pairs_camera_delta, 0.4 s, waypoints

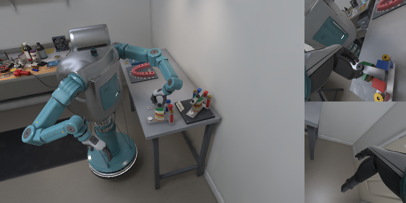R -270 273 1010, -4 74 67, 92 29 -26, 96, tips 15 -12 123, 21 106 124, 4 106 125. L 46 12 1241, 4 76 65, 89 27 -37, 31, tips 16 -24 125, 23 -70 125, 6 -70 126. Base. Camera 963, -4 -76 -65

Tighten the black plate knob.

R: position x=+0 y=+0 z=+1 rotation rx=-0.1 ry=+0.2 rz=-0.3 | L: position x=+0 y=-3 z=-1 rotation rx=-1.5 ry=-31.6 rz=-26.8 grip=+3 thumb thumb_x=+0 thumb_y=+2 thumb_z=+0 index index_x=+0 index_y=-1 index_z=+0 middle middle_x=+0 middle_y=+0 middle_z=+0 | base forward=-1 left=+0 turn_left=+0.0
